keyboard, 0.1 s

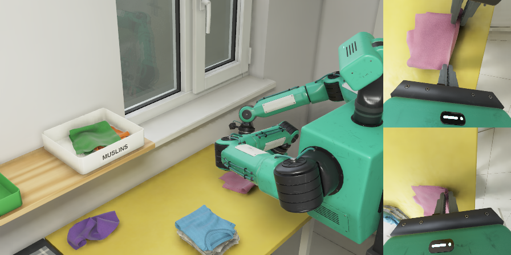R 211 1102 1652, -10 92 -37, 70 33 63, 8. L 283 1103 1563, -39 92 -6, 70 33 63, 3. Base. Camera 1907, 0 49 87, 100 0 0

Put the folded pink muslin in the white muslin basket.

R> z26
